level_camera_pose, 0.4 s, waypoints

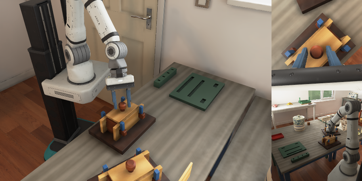R -54 595 726, 10 90 -41, -97 0 -22, 46. Base. Camera 723, 0 58 81, 100 0 0
R486649432510590459403500478046 B500500500

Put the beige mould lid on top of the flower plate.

R483631438
